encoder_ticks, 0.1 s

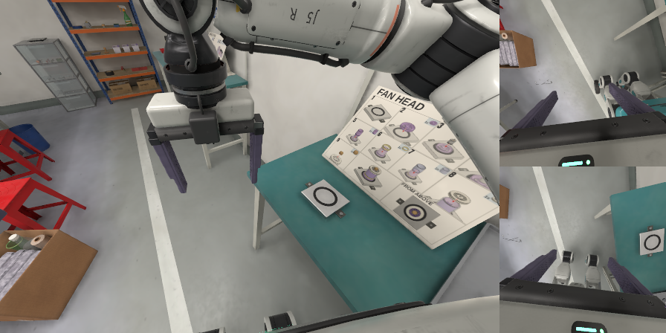R joints 109 12 -83 97 -70 98 -93, 372 10 1019, 0 0 -100, 0 -100 0, 128. L joints 8 123 18 117 131 -96 32, 304 356 1085, 0 0 -100, 0 -100 0, 128. Torso joints 300. Base. Head -10 45. Camera 150 -14 1272, 70 -12 -71, -17 -99 0
3289,2183,1104,3146,1252,3166,993,128,2142,3442,2248,3376,3537,953,2410,128,300,0,0,2048,1935,2560

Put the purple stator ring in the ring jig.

3289,2184,1104,3147,1252,3166,992,128,2142,3443,2248,3376,3537,953,2410,128,300,1,0,1985,1935,2560
